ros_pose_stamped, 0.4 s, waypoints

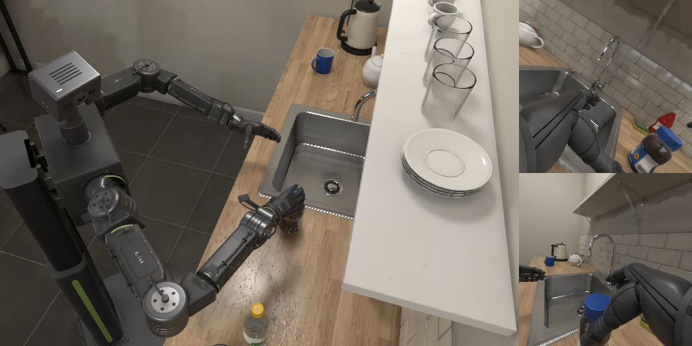R 522 -305 209, 36 61 -70, 92 -9 39, 81, tips 12 -10 103, 18 88 105, 3 89 105, -11 90 102, -23 87 86. L 601 -47 157, -8 -96 -26, -100 8 0, 81, tips 12 23 95, 18 -103 95, 4 -104 97, -10 -104 93, -24 -100 76. Camera 60 -933 1184, 34 57 -75, 88 -48 4
right_pose: {position: {x: 0.5216, y: -0.3049, z: 0.2087}, orientation: {x: -0.638, y: -0.667, z: -0.375, w: 0.085}}
right_gripper: {position: 0.0806}
right_thumb: {thumb_x: 0.0123, thumb_y: -0.0105, thumb_z: 0.1032}
right_index: {index_x: 0.0177, index_y: 0.0879, index_z: 0.1046}
right_middle: {middle_x: 0.0031, middle_y: 0.0894, middle_z: 0.1052}
right_ring: {ring_x: -0.0109, ring_y: 0.0904, ring_z: 0.1022}
right_little: {little_x: -0.0231, little_y: 0.0868, little_z: 0.0863}
left_pose: {position: {x: 0.6006, y: -0.0466, z: 0.1567}, orientation: {x: 0.537, y: -0.584, z: 0.411, w: 0.448}}
left_gripper: {position: 0.0806}
left_thumb: {thumb_x: 0.0119, thumb_y: 0.0235, thumb_z: 0.0954}
left_index: {index_x: 0.0177, index_y: -0.1030, index_z: 0.0953}
left_middle: {middle_x: 0.0037, middle_y: -0.1036, middle_z: 0.0968}
left_ring: {ring_x: -0.0105, ring_y: -0.1037, ring_z: 0.0934}
left_little: {little_x: -0.0240, little_y: -0.0996, little_z: 0.0762}

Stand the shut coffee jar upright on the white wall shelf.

right_pose: {position: {x: 0.5053, y: -0.3109, z: 0.2028}, orientation: {x: -0.627, y: -0.589, z: -0.496, w: 0.113}}
right_thumb: {thumb_x: 0.0123, thumb_y: -0.0106, thumb_z: 0.1036}
right_index: {index_x: 0.0177, index_y: 0.0886, index_z: 0.1044}
right_middle: {middle_x: 0.0032, middle_y: 0.0901, middle_z: 0.1052}
right_little: {little_x: -0.0233, little_y: 0.0877, little_z: 0.0855}
left_pose: {position: {x: 0.6018, y: -0.0360, z: 0.1611}, orientation: {x: 0.536, y: -0.586, z: 0.409, w: 0.449}}
left_thumb: {thumb_x: 0.0132, thumb_y: 0.0244, thumb_z: 0.0953}
left_index: {index_x: 0.0176, index_y: -0.1030, index_z: 0.0953}
left_ring: {ring_x: -0.0104, ring_y: -0.1039, ring_z: 0.0942}
left_little: {little_x: -0.0239, little_y: -0.0997, little_z: 0.0761}
